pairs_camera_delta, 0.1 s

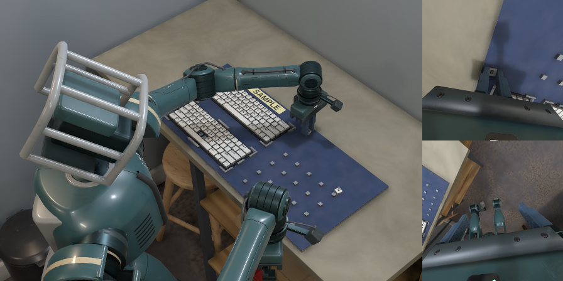R 116 249 1280, 7 69 72, -5 73 -68, 110. L 284 -35 1894, 7 68 73, -72 54 -44, 15. Base. Camera 1395, -7 -69 -72

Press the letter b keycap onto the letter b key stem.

R: position x=+0 y=+0 z=+0 | L: position x=+0 y=+0 z=+0 rotation rx=+0.1 ry=-0.1 rz=+0.1 grip=-4 | base forward=+0 left=+0 turn_left=+0.0
